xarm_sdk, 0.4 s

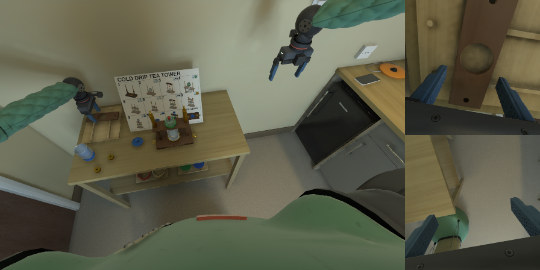R 662 -476 339, 0 0 -100, 0 -100 0, 110. L 873 465 47, 0 0 -100, -100 8 0, 74. Base. Camera 133 -14 806, 54 -11 -84, -19 -98 0
right.set_servo_cartesian([662.0, -475.8, 339.0, -179.9, 0.1, 0.0])
right.set_gripper_position(850)
left.set_servo_cartesian([873.0, 465.5, 47.3, -179.8, 0.2, -94.6])
left.set_gripper_position(575)
base.move(0.0, 0.0, 0.0)

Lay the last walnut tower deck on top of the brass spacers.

right.set_servo_cartesian([661.9, -475.7, 339.1, -179.9, 0.1, 0.0])
left.set_servo_cartesian([873.3, 465.7, 33.3, -179.9, 0.1, -94.6])
